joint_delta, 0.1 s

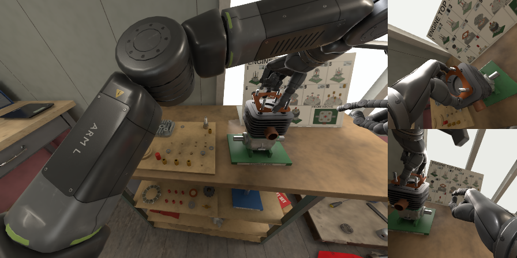R joints -18 117 38 122 -104 24 -110, 528 -193 179, 29 49 -82, 92 9 38, 0, tips 33 78 94, 29 110 121, 5 40 64, -10 38 59, -22 37 55. L joints 133 -5 -99 59 84 -105 68, 570 -11 214, -12 28 -95, -95 -33 2, 48, tips 14 -3 125, 15 -88 125, 6 -44 67, -10 -42 59, -22 -40 54. Torso joints 169. Base. Head 25 30. Camera 169 36 409, 68 37 -64, 41 -91 -8

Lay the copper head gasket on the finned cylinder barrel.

R500501500499501500499500t500501500i500500500m500500500r500499500l500500500 L485506507518486498514485t501497500i500505500m500500500r500500500l501500500 B500500500
